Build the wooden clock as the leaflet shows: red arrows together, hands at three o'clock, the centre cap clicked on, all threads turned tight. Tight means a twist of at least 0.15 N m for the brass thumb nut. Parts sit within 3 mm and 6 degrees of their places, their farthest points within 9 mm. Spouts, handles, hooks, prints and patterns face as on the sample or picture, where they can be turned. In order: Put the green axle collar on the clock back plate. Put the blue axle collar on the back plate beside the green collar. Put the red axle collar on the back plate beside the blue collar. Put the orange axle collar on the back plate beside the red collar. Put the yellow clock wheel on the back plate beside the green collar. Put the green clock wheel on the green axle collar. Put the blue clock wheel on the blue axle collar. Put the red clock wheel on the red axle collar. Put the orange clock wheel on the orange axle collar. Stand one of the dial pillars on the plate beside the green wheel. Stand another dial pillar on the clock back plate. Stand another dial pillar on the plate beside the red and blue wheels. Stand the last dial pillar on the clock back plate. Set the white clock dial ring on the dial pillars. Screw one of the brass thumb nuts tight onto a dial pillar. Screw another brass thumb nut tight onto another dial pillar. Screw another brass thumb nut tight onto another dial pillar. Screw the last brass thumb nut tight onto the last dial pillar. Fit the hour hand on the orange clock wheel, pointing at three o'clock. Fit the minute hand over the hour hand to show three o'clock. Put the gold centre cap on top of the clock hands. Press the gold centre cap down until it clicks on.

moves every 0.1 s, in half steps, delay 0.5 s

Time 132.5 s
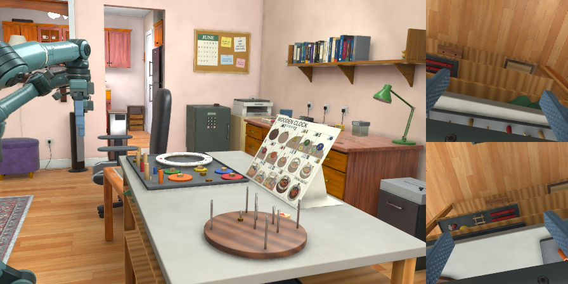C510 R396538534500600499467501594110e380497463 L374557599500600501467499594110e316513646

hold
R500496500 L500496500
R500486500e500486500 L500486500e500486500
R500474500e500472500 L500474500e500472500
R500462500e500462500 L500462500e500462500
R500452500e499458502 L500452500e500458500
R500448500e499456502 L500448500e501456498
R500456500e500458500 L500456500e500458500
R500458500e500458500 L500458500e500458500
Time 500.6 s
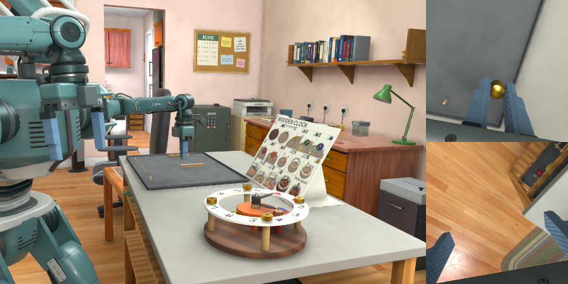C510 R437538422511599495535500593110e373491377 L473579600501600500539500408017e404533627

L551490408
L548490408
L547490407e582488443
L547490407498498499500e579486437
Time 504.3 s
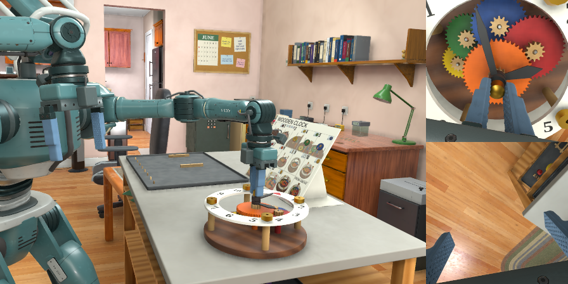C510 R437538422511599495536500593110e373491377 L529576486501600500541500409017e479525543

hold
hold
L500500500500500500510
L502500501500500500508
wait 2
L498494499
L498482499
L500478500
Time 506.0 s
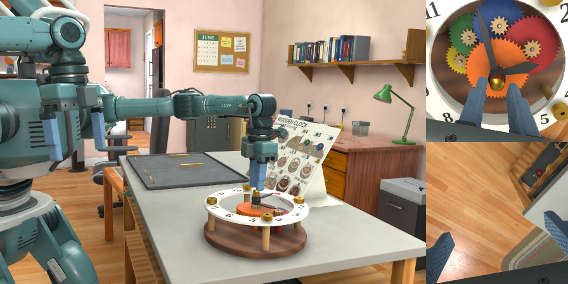C510 R437538422511599495536500593110e373491377 L529571487501600500541500409025e479523542

hold
hold
hold
hold
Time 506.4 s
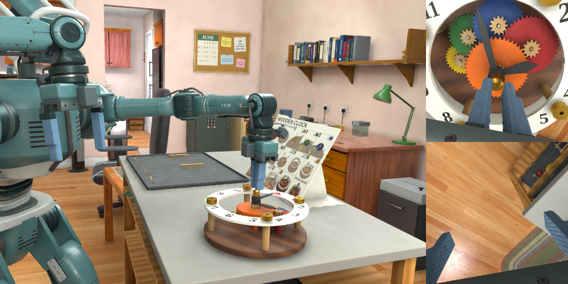C510 R437538422511599495536500593110e373491377 L530571486501600500541500409009e479523542

L500504500
L500508500
L499510502
L499512502
L500514500
L500518500
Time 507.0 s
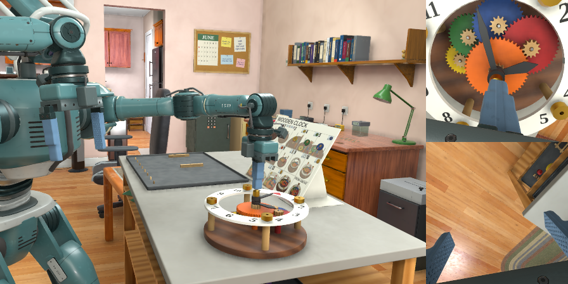C510 R437538422511599495536500593110e373491377 L530571486501600500541500409000e479523542

L500524500
L499528502
L499532502
L499532502
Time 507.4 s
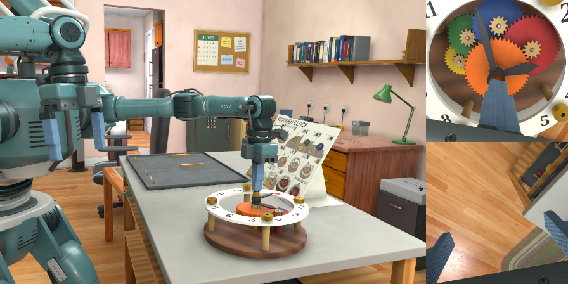C510 R437538422511599495536500593110e373491377 L530572486501600499541499409000e479523543

hold
hold
L499512502
L499494502500500503525
L500490500
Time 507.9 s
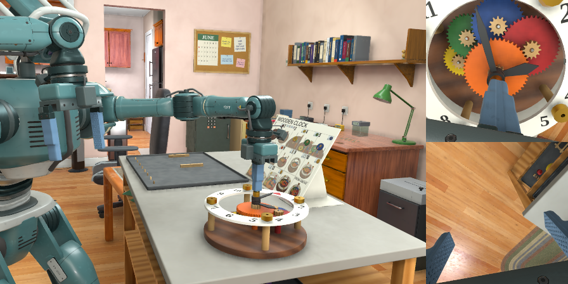C510 R437538422511599495536500593110e373491377 L530573486502600499541498409000e479524543

L498490499
L498496499
hold
hold
L500502500
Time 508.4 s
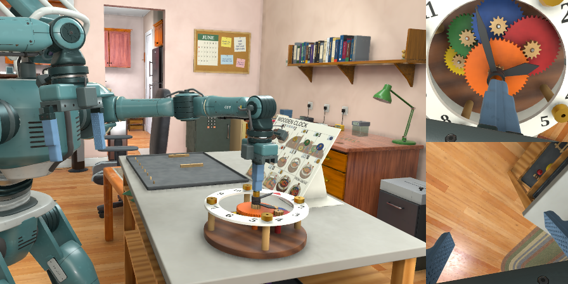C510 R437539422511599495536500593110e373491377 L530572486501600500541499409000e479523543

L500518500
L500532500501500498475
L500524500
hold
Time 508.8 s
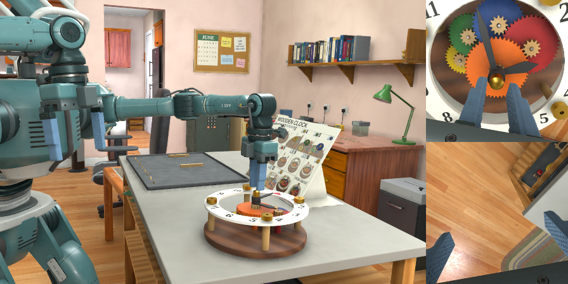C510 R437538422511599495536500593110e373491377 L529571486501600499541499409025e479523543

hold
hold
hold
L500498500
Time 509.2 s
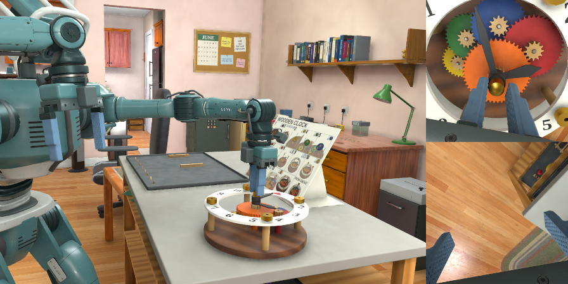C510 R437538422511599495535500593110e373491377 L529575486501600500541499409018e479525543

L500494500
L501492498
L500500500
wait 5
L500500500500500500510
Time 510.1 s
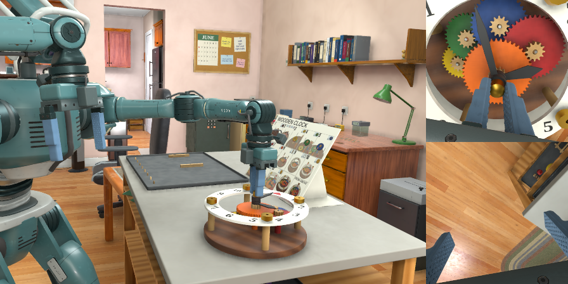C510 R437538422511599495536500593110e373491377 L529576486501600500541499409017e479525543

L500500500500500500508
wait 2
L500496500
L500476500
L501452498500500500540
L500430500500500500540
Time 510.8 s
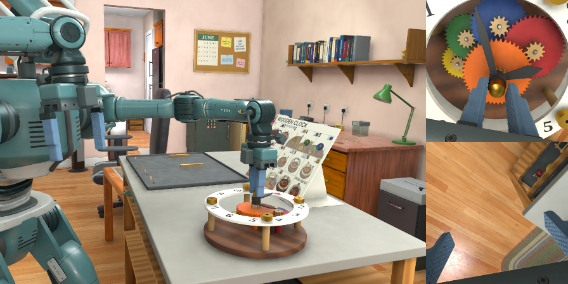C510 R437538422511599495536500593110e373491377 L529576486501600500541499409025e479525543

L500420500500500500540
L500418500500500500540
L500428500500500500540
L500444500500500500540
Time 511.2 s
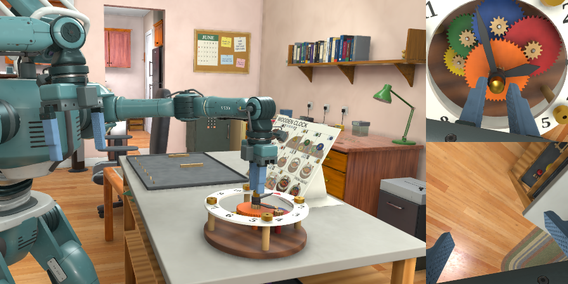C510 R437538422511599495536500593110e373491377 L530572486501600500541499409025e479524543

L500464500502500501540
L500484500502500501540
L500496500
hold
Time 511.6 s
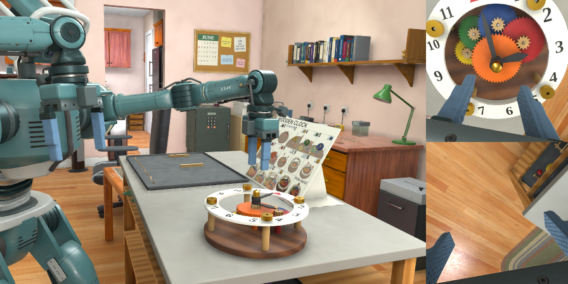C510 R437538422511599495536500593110e373491377 L530555486502600500541499409057e478516540

hold
hold
hold
hold
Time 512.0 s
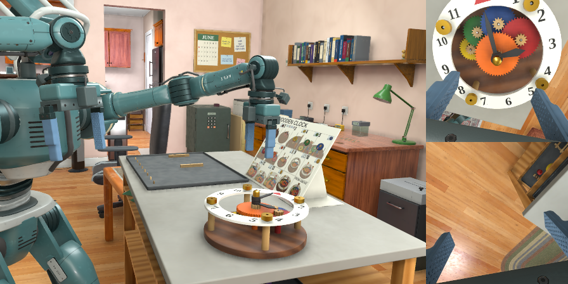C510 R437538422511599495536500593110e373491377 L530548486501600500541500409093e477511537

hold
hold
hold
hold
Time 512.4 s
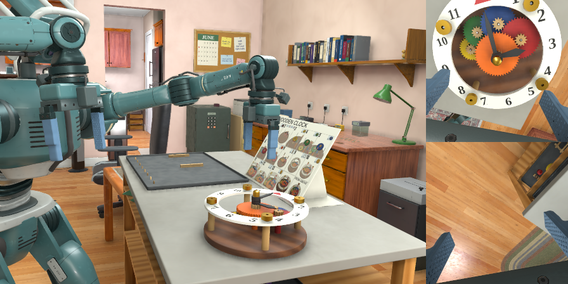C510 R437538422511599495536500593110e373491377 L530548486501600500541500409110e477511537

hold
hold
hold
hold
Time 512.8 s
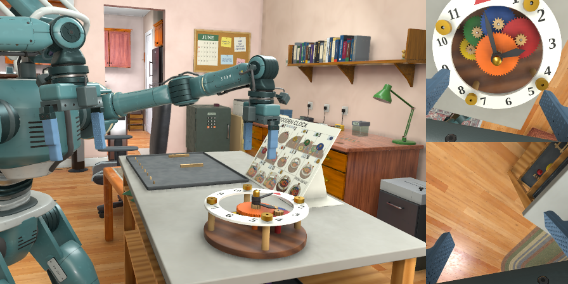C510 R437538422511599495536500593110e373491377 L530548486501600500541500409110e477511537

hold
hold
hold
hold
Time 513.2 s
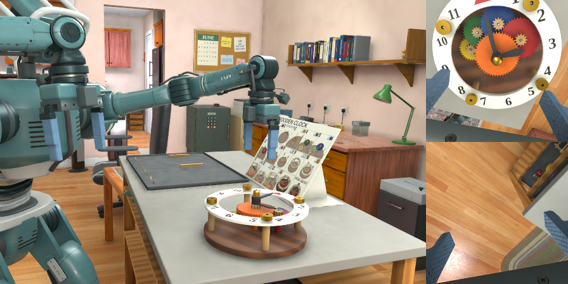C510 R437538422511599495536500593110e373491377 L530548486501600500541500409110e477511537

done
